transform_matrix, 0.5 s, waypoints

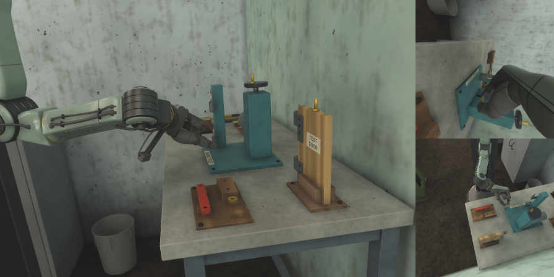R 517 142 95, 75 36 -56, -42 91 2, 7, tips 20 38 149, 21 75 150, 8 53 80, -13 49 72. Camera 627 -657 339, -13 95 -27, 99 11 -8
matrix: -0.519 -0.419 0.745 0.517 -0.217 0.908 0.359 0.142 -0.827 0.024 -0.562 0.095; gripper: 0.007; thumb: 0.020 0.038 0.149; index: 0.021 0.075 0.150; middle: 0.008 0.053 0.080; ring: -0.013 0.049 0.072

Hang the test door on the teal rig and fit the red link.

matrix: -0.472 -0.586 0.658 0.484 -0.307 0.809 0.501 0.259 -0.826 0.034 -0.562 0.105; gripper: 0.000; thumb: 0.020 0.044 0.147; index: 0.021 0.070 0.149
